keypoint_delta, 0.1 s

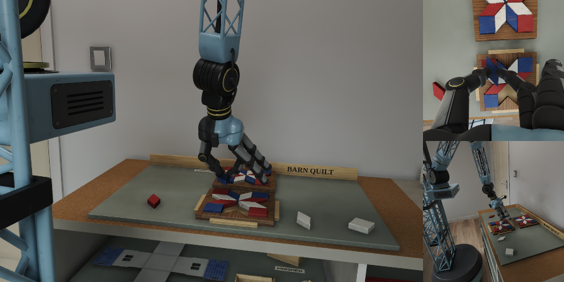R 43 288 958, 11 92 37, 96 0 -28, 8, tips 0 -16 176, 30 112 167, 0 15 179, -30 113 166. Camera 391, 1 21 98, 100 -2 0

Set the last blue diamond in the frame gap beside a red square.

R525502453503501498488501504t500503499i500506495m500494498r500501499
